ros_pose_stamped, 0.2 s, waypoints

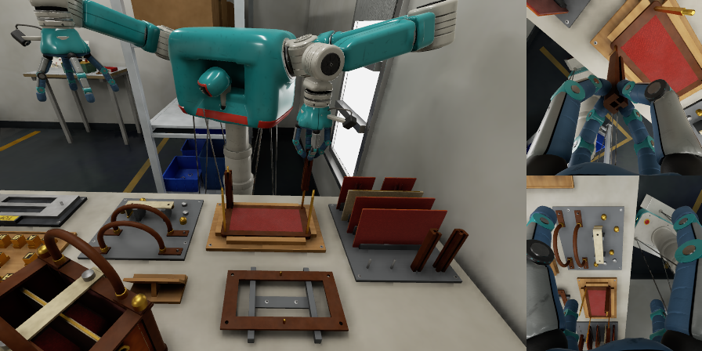R 492 -127 1161, 0 0 -100, -94 35 0, 126, tips 0 -73 123, 72 0 123, 0 72 123, -72 0 123. L 291 381 1029, -2 0 -100, 90 43 -1, 11, tips 0 12 123, 13 0 123, 0 -12 123, -12 0 123. Base. Camera 851 498 1306, -78 -34 -53, -41 91 3
right_pose: {position: {x: 0.4923, y: -0.1270, z: 1.1611}, orientation: {x: -0.571, y: 0.821, z: 0.001, w: 0.003}}
right_gripper: {position: 0.1261}
right_thumb: {thumb_x: 0.0000, thumb_y: -0.0726, thumb_z: 0.1232}
right_index: {index_x: 0.0724, index_y: 0.0000, index_z: 0.1233}
right_middle: {middle_x: 0.0000, middle_y: 0.0724, middle_z: 0.1233}
right_ring: {ring_x: -0.0724, ring_y: 0.0000, ring_z: 0.1233}
left_pose: {position: {x: 0.2915, y: 0.3810, z: 1.0286}, orientation: {x: -0.533, y: -0.846, z: 0.004, w: 0.007}}
left_gripper: {position: 0.0113}
left_thumb: {thumb_x: 0.0000, thumb_y: 0.0125, thumb_z: 0.1227}
left_index: {index_x: 0.0130, index_y: 0.0000, index_z: 0.1226}
left_middle: {middle_x: 0.0000, middle_y: -0.0122, middle_z: 0.1231}
left_ring: {ring_x: -0.0116, ring_y: 0.0000, ring_z: 0.1228}
base: {forward: 0.0000, left: 0.0000, turn_left: 0.000}

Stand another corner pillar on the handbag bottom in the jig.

right_pose: {position: {x: 0.4926, y: -0.1272, z: 1.1608}, orientation: {x: -0.571, y: 0.821, z: 0.001, w: 0.003}}
right_thumb: {thumb_x: 0.0000, thumb_y: -0.0725, thumb_z: 0.1232}
right_index: {index_x: 0.0723, index_y: 0.0000, index_z: 0.1233}
right_middle: {middle_x: 0.0000, middle_y: 0.0723, middle_z: 0.1233}
right_ring: {ring_x: -0.0723, ring_y: 0.0000, ring_z: 0.1233}
left_pose: {position: {x: 0.2914, y: 0.3799, z: 0.9983}, orientation: {x: -0.533, y: -0.846, z: 0.003, w: 0.006}}
left_gripper: {position: 0.0001}
left_thumb: {thumb_x: 0.0000, thumb_y: -0.0023, thumb_z: 0.1138}
left_index: {index_x: -0.0100, index_y: -0.0030, index_z: 0.1076}
left_middle: {middle_x: 0.0010, middle_y: 0.0128, middle_z: 0.1070}
left_ring: {ring_x: 0.0114, ring_y: -0.0030, ring_z: 0.1078}
